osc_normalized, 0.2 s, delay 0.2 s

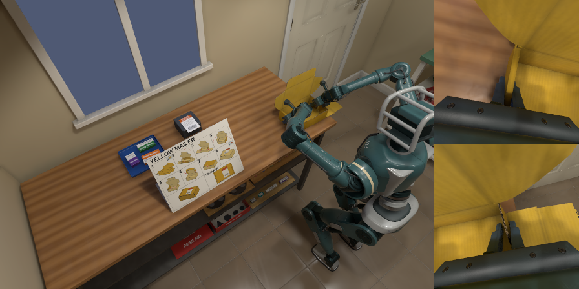R 563 -118 890, 56 -1 -83, -3 -100 0, 15. L 554 108 888, 49 -2 -87, -4 -100 -1, 9. Base. Camera -163 1001 2095, 53 -31 -79, -56 -83 -5

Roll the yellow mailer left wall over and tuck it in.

[-0.062, 0.010, 0.129, 0.002, 0.009, -0.007, 0.71, 0.000, 0.000, -0.009, 0.000, 0.000, 0.000, 1.00, 0.000, 0.000, 0.000]
